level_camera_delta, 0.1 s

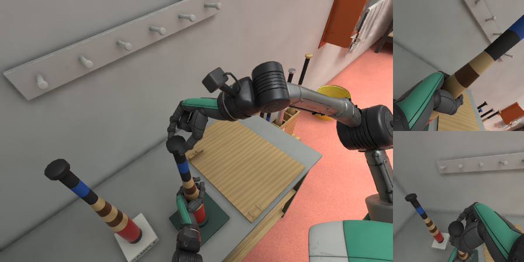R -82 352 285, -57 74 -36, -53 0 84, 22, tips 16 21 124, 15 72 126, 7 45 63, -10 43 56, -22 42 51. L -53 622 318, 62 11 77, 78 1 -63, 0, tips 18 -47 118, 22 -65 123, 5 -45 109, -12 -91 122, -48 -113 94. Base. Camera 839, -9 75 66, 99 11 0

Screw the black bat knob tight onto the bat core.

R499500500499501500485t509534488i505464486m500500500r500499500l501499501 L500500500500500499544t497532505i500478502m500471514r500489500l513505506
